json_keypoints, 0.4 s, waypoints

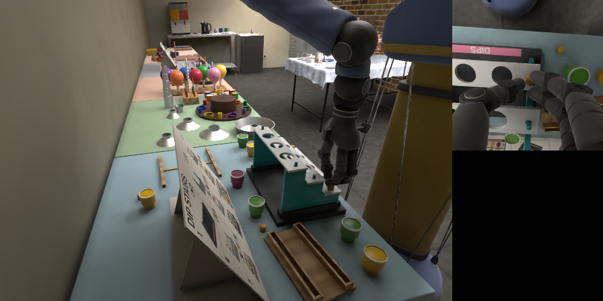R 561 -83 125, 0 -1 -100, 47 88 -1, 5, tips 0 -15 176, 15 12 178, -15 13 178. Base. Camera 1178 184 543, -57 -67 -47, -75 66 -3
{"arm": {"points": [560.9, -81.9, 245.3, 555.3, -94.2, 125.4, 567.1, -72.0, 125.3], "thumb": [0.0, -15.2, 176.4], "index": [15.2, 12.4, 178.0], "middle": [-15.2, 12.6, 177.8]}, "base": [0.0, 0.0, 0.000]}

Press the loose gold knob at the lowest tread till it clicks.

{"arm": {"points": [561.0, -82.0, 239.2, 556.4, -92.2, 119.3, 566.0, -74.1, 119.2], "thumb": [0.0, -9.7, 176.5], "index": [15.2, 7.4, 177.9], "middle": [-15.2, 7.3, 177.8]}, "base": [-0.1, 0.3, 0.000]}
